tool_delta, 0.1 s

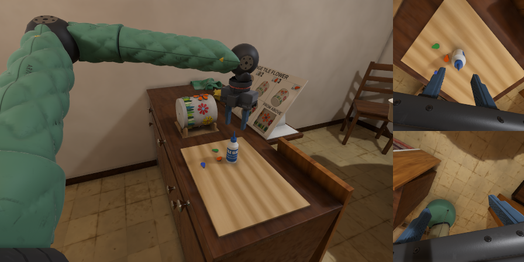R 704 156 187, 0 100 0, 87 0 -50, 110. L 133 310 570, 0 100 0, 76 0 -66, 50. Base. Head 30 30. Camera 1287, 0 51 86, 100 1 0

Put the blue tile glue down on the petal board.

R500500500500500500500 L500500504 B500500500 E500500
